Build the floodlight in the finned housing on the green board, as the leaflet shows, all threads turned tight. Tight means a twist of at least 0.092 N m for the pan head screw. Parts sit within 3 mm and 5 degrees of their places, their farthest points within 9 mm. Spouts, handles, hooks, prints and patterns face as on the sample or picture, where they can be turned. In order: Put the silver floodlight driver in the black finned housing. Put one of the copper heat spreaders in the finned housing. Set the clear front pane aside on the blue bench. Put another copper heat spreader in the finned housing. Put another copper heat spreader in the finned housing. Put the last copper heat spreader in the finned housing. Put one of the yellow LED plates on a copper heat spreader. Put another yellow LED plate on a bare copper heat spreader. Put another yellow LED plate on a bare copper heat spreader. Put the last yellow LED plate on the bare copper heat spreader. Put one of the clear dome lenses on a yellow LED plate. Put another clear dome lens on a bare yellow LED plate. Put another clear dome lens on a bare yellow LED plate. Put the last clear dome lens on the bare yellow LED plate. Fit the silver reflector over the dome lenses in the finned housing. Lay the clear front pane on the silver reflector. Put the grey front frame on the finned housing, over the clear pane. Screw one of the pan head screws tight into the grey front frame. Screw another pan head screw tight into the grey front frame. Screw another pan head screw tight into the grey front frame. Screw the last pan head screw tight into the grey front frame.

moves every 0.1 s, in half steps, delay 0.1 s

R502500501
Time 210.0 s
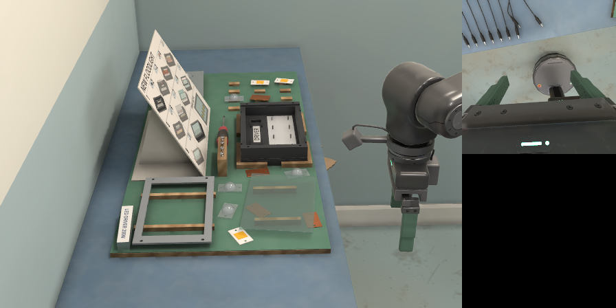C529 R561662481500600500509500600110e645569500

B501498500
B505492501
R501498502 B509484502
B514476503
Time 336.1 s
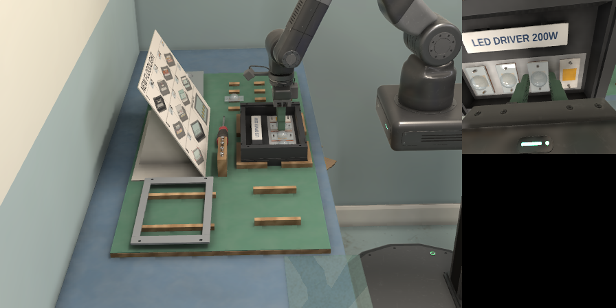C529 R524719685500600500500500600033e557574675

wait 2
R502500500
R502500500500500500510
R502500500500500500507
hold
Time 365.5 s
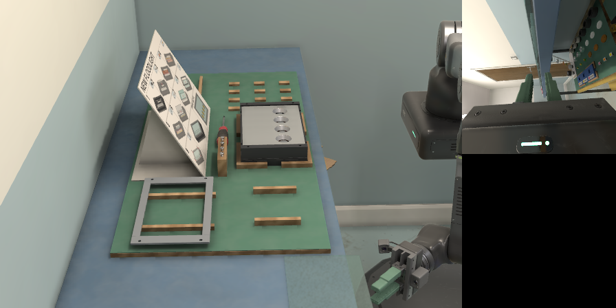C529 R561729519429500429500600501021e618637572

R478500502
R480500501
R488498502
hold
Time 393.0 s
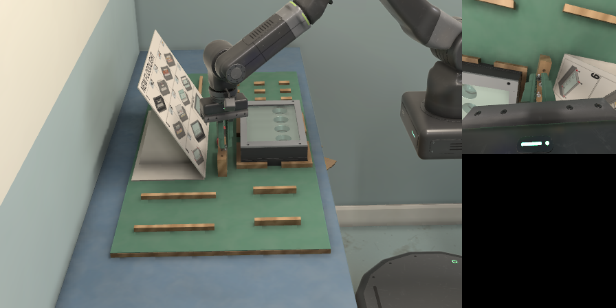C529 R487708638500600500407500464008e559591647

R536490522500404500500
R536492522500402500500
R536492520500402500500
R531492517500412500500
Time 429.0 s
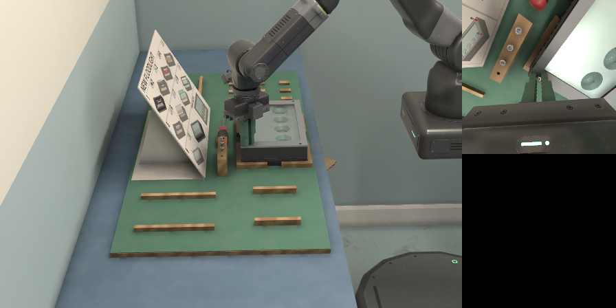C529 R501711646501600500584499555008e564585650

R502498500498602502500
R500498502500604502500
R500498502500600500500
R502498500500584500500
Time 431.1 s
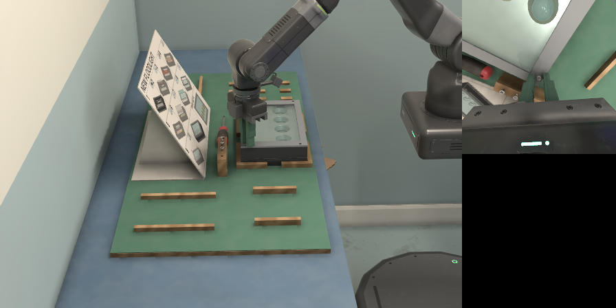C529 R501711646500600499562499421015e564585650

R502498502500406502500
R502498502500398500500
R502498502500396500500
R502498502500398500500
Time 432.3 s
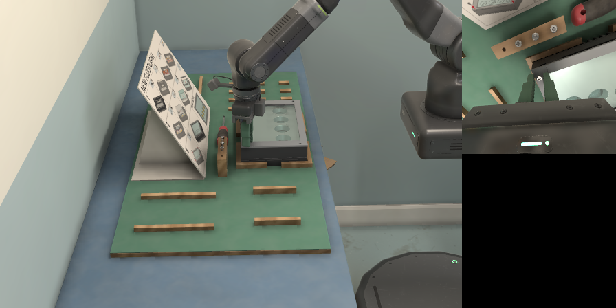C529 R501711646500600500518500598015e564585650

R502500502500434502485
R502500500500462502500
R502498500500488500500
hold
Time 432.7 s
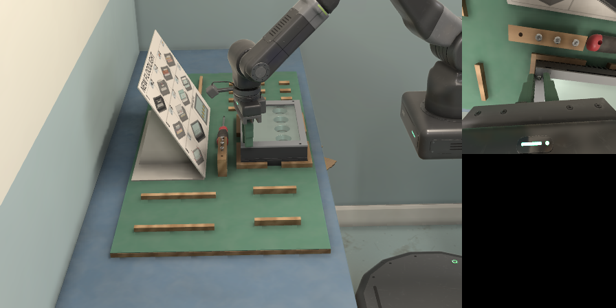C529 R501711646500600500477500597009e564584650

hold
hold
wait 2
R502498502500526500500
R502498502500554500500
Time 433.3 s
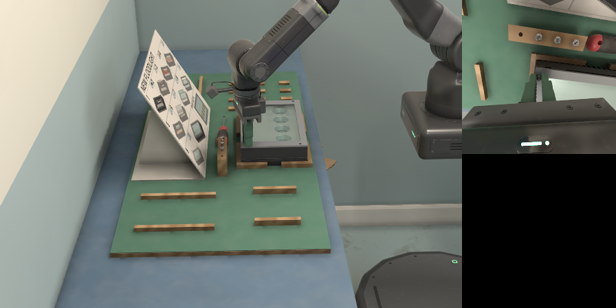C529 R501711646500600500480500598009e564585650

R502498500500578500500
R500498500500594500500
R502498500500600500500
R502498500498602500500
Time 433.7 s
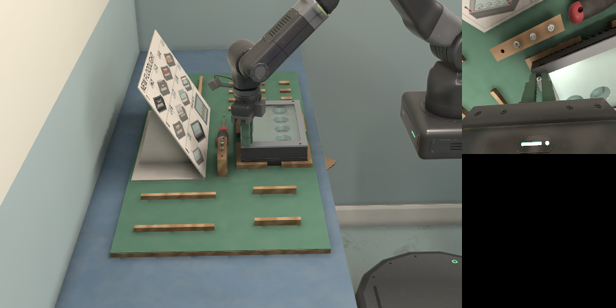C529 R501711646500600500540500592008e564585650

R502498500498604500500
R500498500500604500500
R500498500500602500500
R500498500500602502500
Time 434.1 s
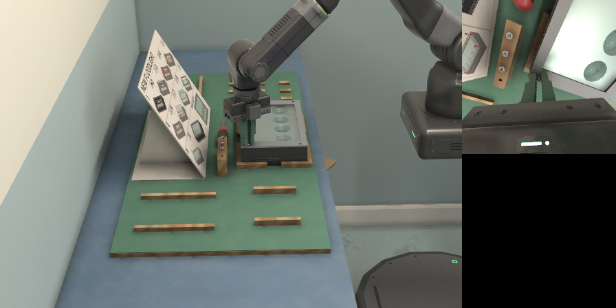C529 R501711646501600500593500537008e564585650

R500498500500602502500
R500498500500600500500
R500498500498586500500
R500498502500566502500
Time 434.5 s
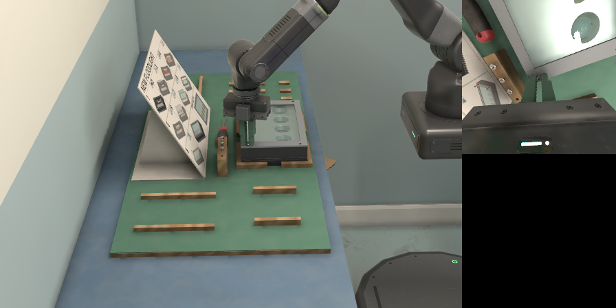C529 R501711645501600500593499464008e564585650

R500498502500538502500
hold
hold
R500498502500532500500
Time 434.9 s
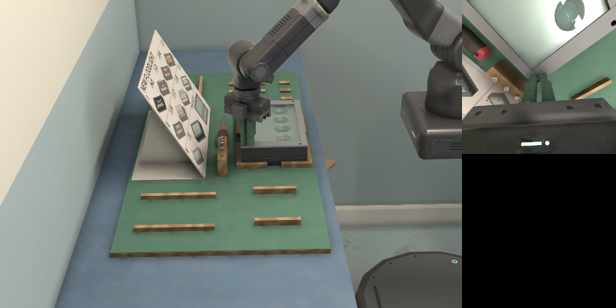C529 R501711645500600500583500444007e564585650

R500498502500560500500
R500498502500560500500
R500498502500548500510
R502498502500528500507
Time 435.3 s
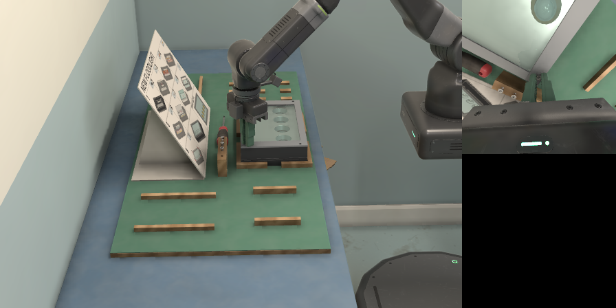C529 R501711645500600500557500418008e564585650

hold
R502498502
hold
hold
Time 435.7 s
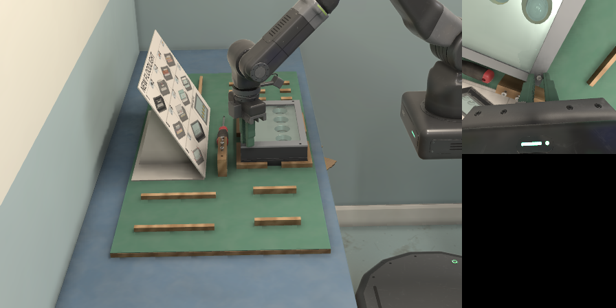C529 R501711646500600500550500413015e564585650

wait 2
R500484502500492500500
R498472500500482500500
R496478501500464500500
R492492499500446500500
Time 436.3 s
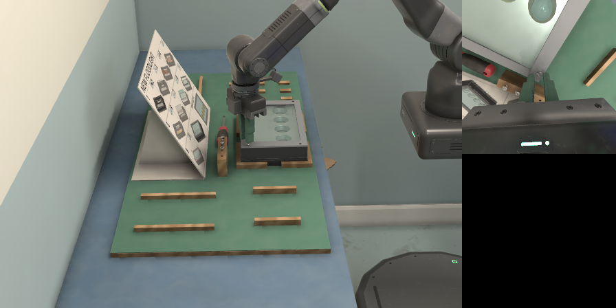C529 R500708645500600500558500419015e565583651

R486498498500426500500
R484498499498410500503
R484498499498400500500
R482498499500394502500
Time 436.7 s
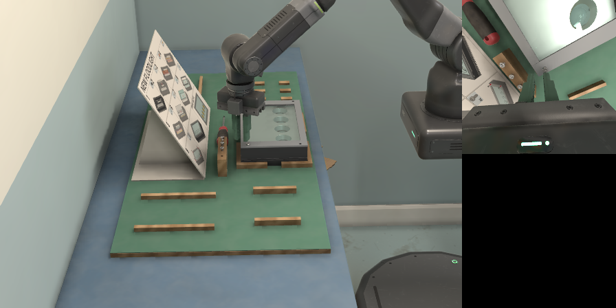C529 R497707645500600499594499466015e564584651

R482498499500390502500
R481498497500390500500
R479498498500390500500
R479500498500390500500
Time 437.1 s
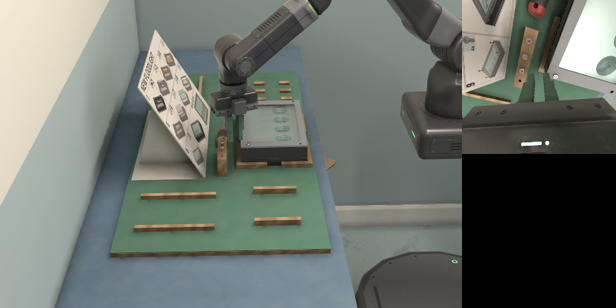C529 R492707644500600500588500547015e562587650

R482500499500390500500
R482498499500392500500
R484498499500398500500
R484498499500406500500
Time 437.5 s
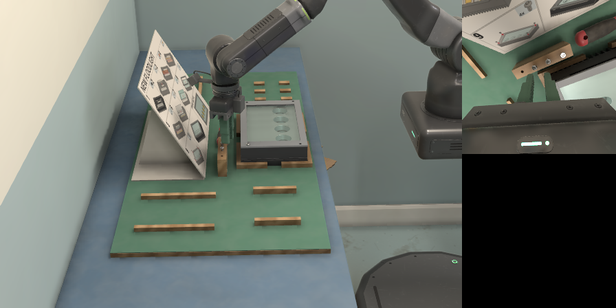C529 R487707644500600500525500597018e559590650

R487498498500422500500
R492498499500440500500
R494498499498460500500
R496498501498478502500
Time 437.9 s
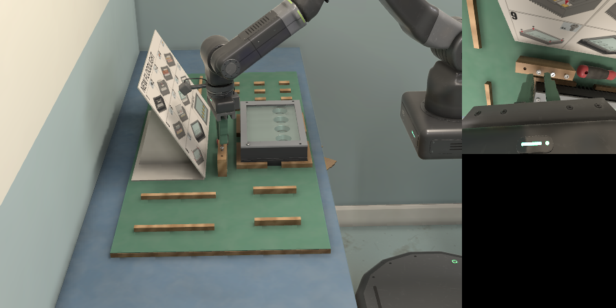C529 R484707643501600500471500596018e557592650

R500500502500490502500
hold
R502498500
hold
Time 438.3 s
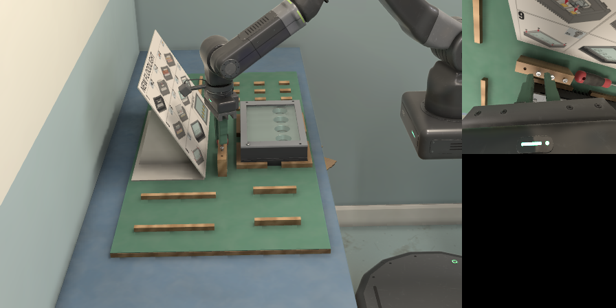C529 R484707643500600500464500593018e557592650

R502500502
R504508501
R504516501
R502518500
R502516500
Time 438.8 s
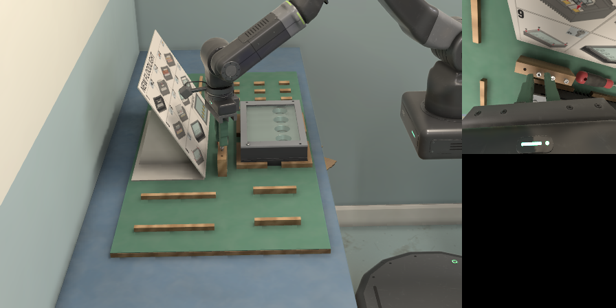C529 R484709643500600500465500594018e557593650

R502510502
R502506502
R502504502
hold
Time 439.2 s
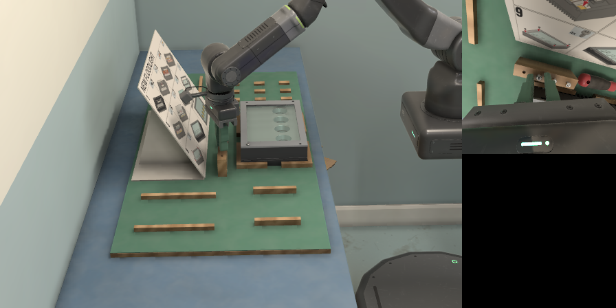C529 R484712643500600500465500594018e556594649

hold
R500498502500500498482
hold
hold
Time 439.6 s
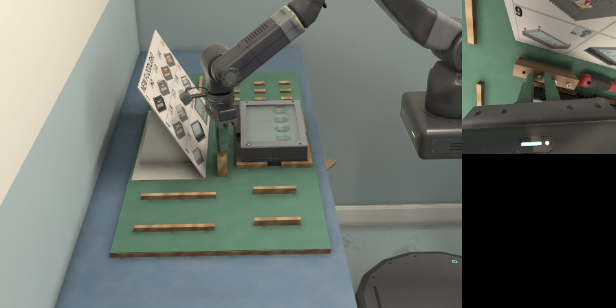C529 R484713643500600500465500594018e555595649

hold
hold
R502498500
hold
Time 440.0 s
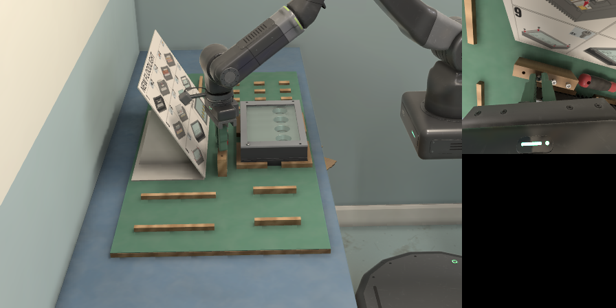C529 R484713643501600500465500594009e555595649

hold
R502498502
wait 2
R505482503
R508470509500496502500
R521474529500476502500
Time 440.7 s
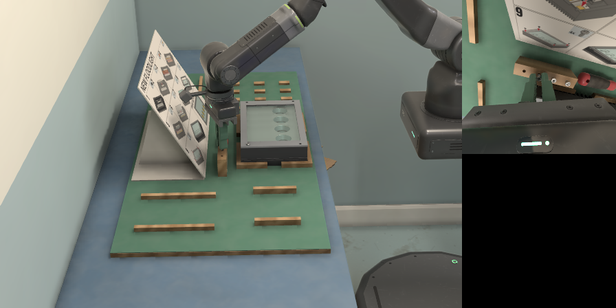C529 R485710643501600500464500593009e556594649

R537486550500450500500
R556490575500422498500
R569490593500404500500
R577490602500396500500
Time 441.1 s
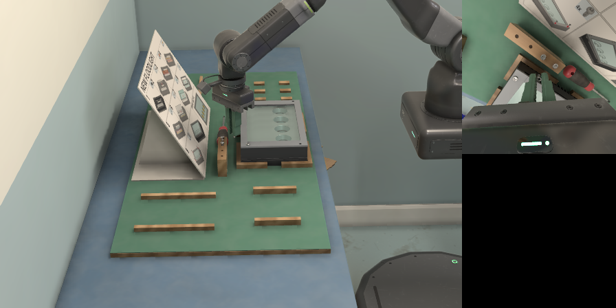C529 R494707656500600500427500568009e560586655

R577490604500394500500
R577488604500394500500
R577488604502394500500
R577490602502392500500
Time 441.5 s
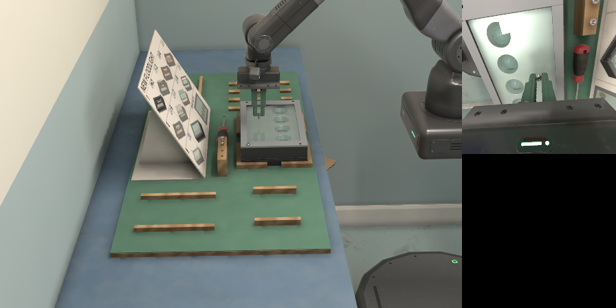C529 R511705679500600499400500494009e568576668

R577490600502392500500
R576490598500396500500
R571490593500404500500
R553496572502424500500
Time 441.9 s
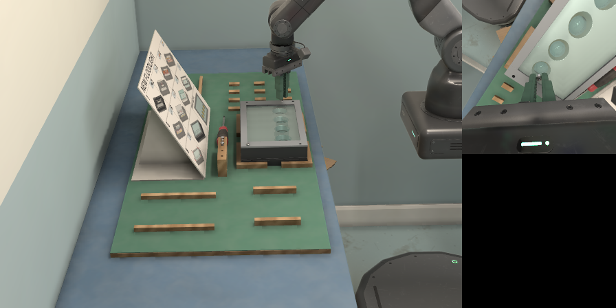C529 R528703701500600499434499425009e576570680

R535502547502448500500
R518514521502474500500
R507524507500492500500
R502518500
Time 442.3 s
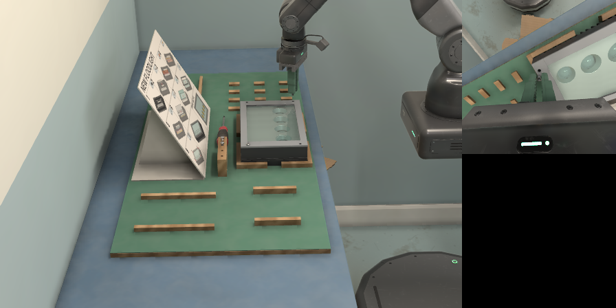C529 R534705710500600500462500407009e579569686

hold
hold
hold
hold
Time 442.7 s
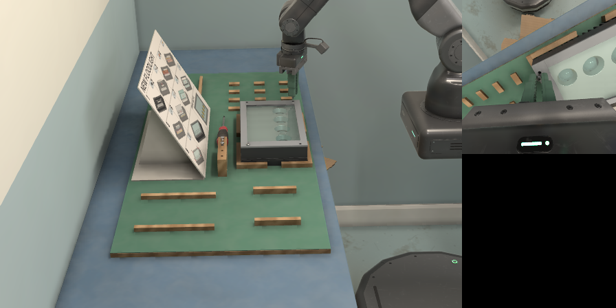C529 R534707710500600500462500407009e577570687

hold
R502498498
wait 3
R504504497
R504510497
R502510500
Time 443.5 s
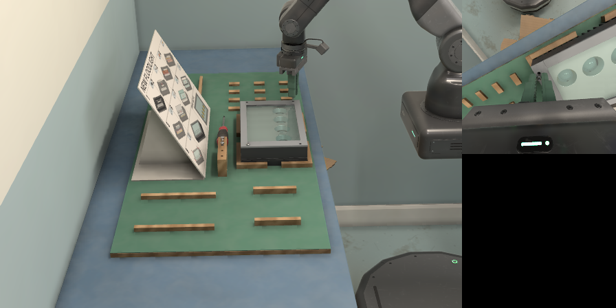C529 R534708710500600500462500407009e577570686

R502510500
R502510500
R502508500
hold
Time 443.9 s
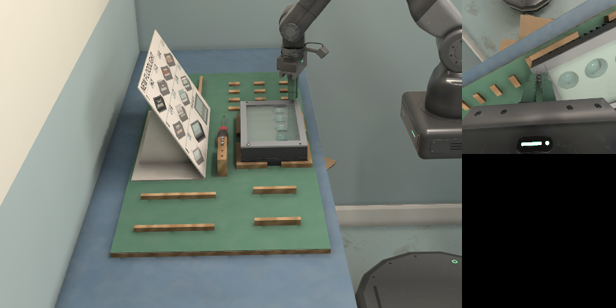C529 R534710710500600500462500407009e575571687

hold
hold
R502498500502528500500
R502498500502562500500
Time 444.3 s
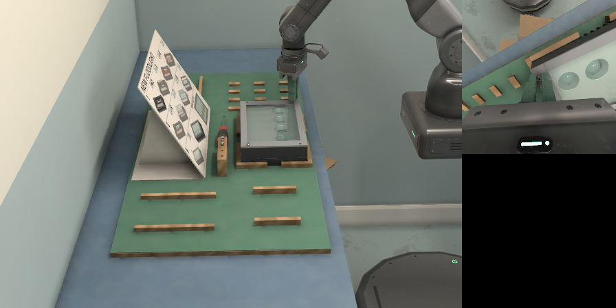C529 R534711710500600500459500409009e574572687

R502500500500588500500
R502500500500606500500
R502500500500614500500
R502498500500616500500
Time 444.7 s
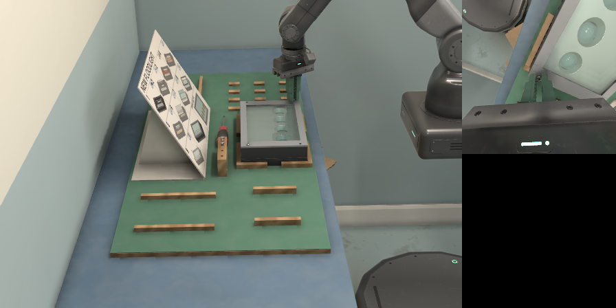C529 R534711710500600500410500457009e574572687

R502498500502618500500
R502500500502616500500
R502500500500616500500
R502500500500616500500
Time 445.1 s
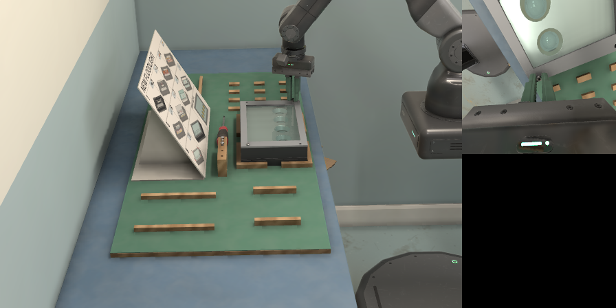C529 R534711710500600500410500543009e574572687

R502500500500616500500
R502500500500616500500
R502500500500616500500
R502500500500616500500
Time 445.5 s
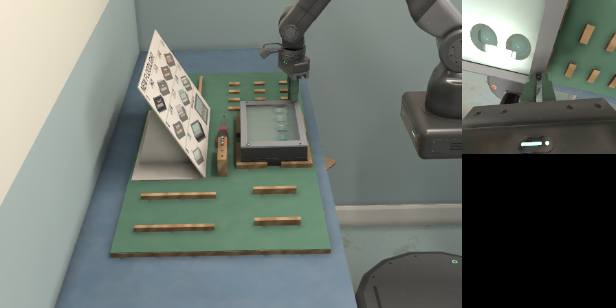C529 R534711710500600500477500597009e574572687

R504500499500616500500
R504500499500616500500
R502500500500616500500
R502500498500618500500
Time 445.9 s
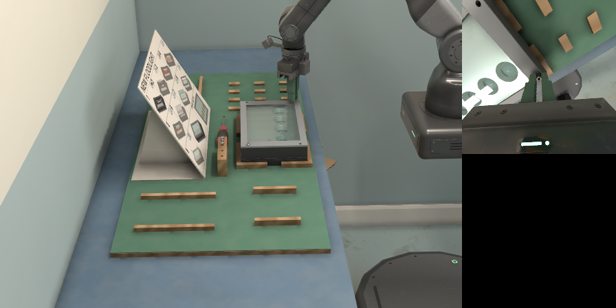C529 R534711710500600500561500579009e574572687

R502500498500618500500
R502500498500616500500
R502500498500616500500
R502500498500616500500
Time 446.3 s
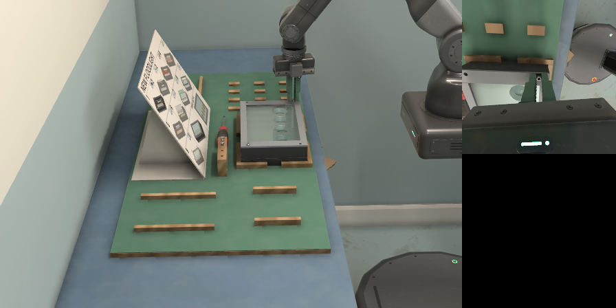C529 R534711710500600500600500502009e574572687

R502500498500616500500
R502500498500616498500
R502500498500616500500
R502498498500612500500
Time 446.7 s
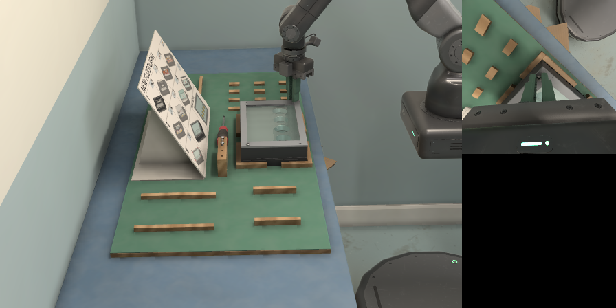C529 R534711710500600500565500424009e574572687

R502498498500596500500
R502500500500576500510
R502498500500542500505
R502498500500514502500
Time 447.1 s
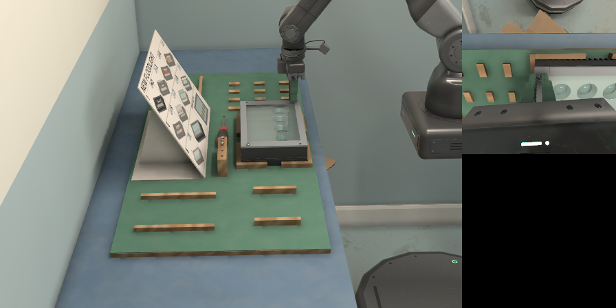C529 R534711710500600500505500400009e574572687

hold
hold
hold
R502500498500494500500
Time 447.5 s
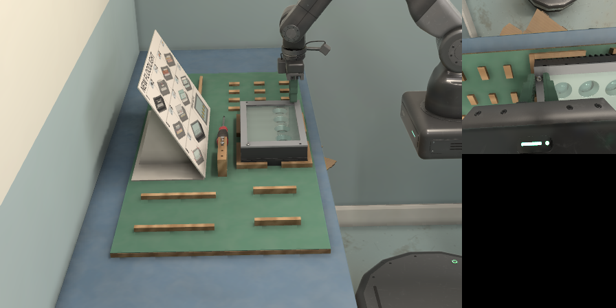C529 R534711710500600500502500400014e574572687

R502500498500470500500
R500498500500440500500
R502498500500412500500
R502498500500394500500
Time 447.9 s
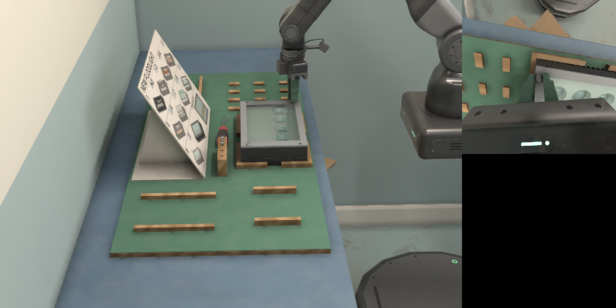C529 R534711710500600500534500406014e574572687

R502498500500386500500
R502498500500382500500
R502500500500382500500
R502500500500384500500
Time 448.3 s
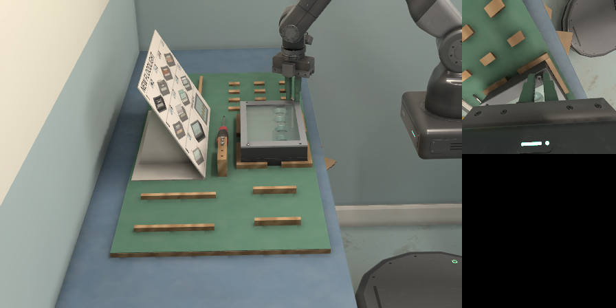C529 R534711710500600500594500466014e574572687

R502498500500384500500
R502498500500382500500
R502498500500382500500
R502498500500384500500
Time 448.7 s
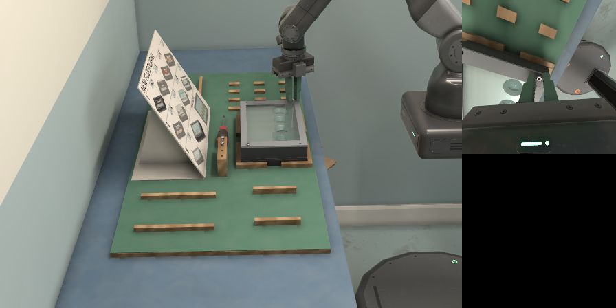C529 R534711710500600500585500552014e574572687

R502498500500384500500
R502500498500384500500
R502500498500384500500
R502498500500382500500
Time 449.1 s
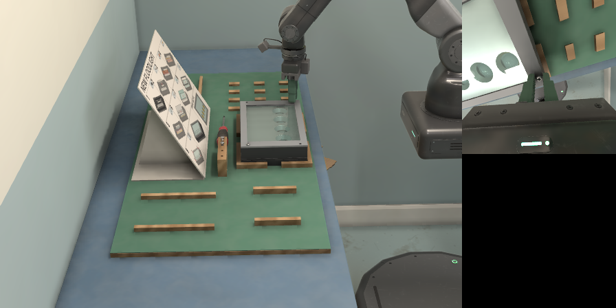C529 R534711710500600500513500599014e574572687

R502498500500382500500
R502498500500384500500
R504498499500384500500
R504498499500382500500
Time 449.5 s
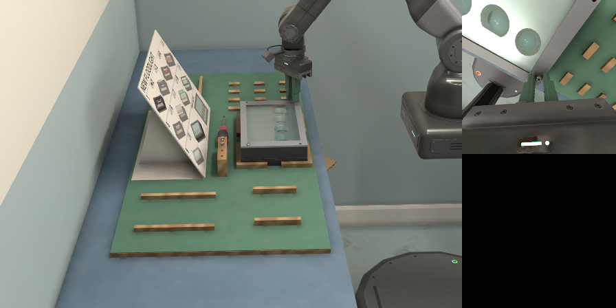C529 R534711710500600500431500572014e574572687

R502500500500382500500
R502500500500384500500
R502498500500384500500
R502498500500384500500
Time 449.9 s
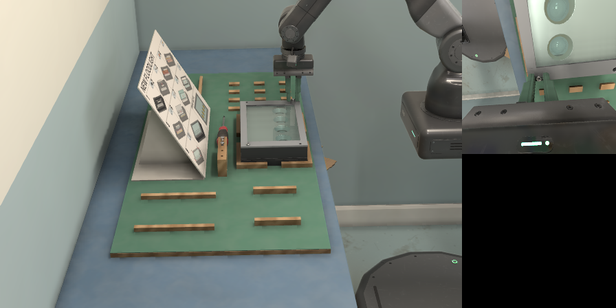C529 R534711710501600500400501492014e574572687

R502498500500384500500
R502498500500386500500
R502498500498402500500
R502500500498426500486
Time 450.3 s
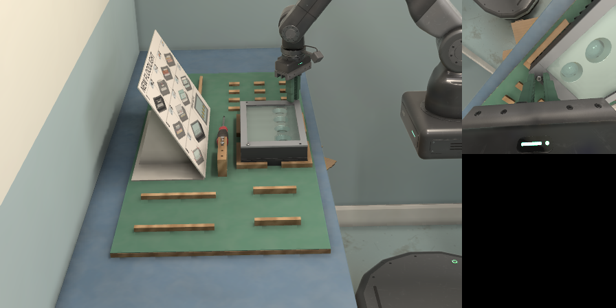C529 R534711710501600500442501419014e574572687

R502500500500458502500
hold
hold
hold
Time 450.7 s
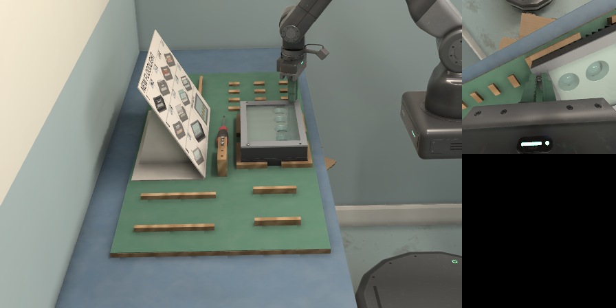C529 R534711710500600500465500406009e574572687

hold
R502498500500530500500
R502498500500562500500
R502498500500588500500
R502498498500608500500
